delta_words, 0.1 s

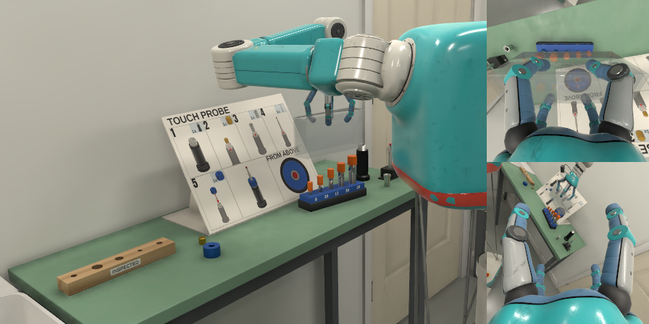R 724 184 1376, -98 17 10, 13 14 98, 126, tips 0 -73 123, 72 0 123, 0 72 123, -72 0 123. L 203 268 1389, 0 100 0, -20 -1 -98, 70, tips 0 43 123, 42 0 123, 0 -41 123, -40 0 123. Base. Camera 493, -1 26 97, 100 6 0

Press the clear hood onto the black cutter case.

R near 1 L right 6 down 12 away 6 tipaway 0 close 15t500471490i458498483m498542482r541498482 B500500500
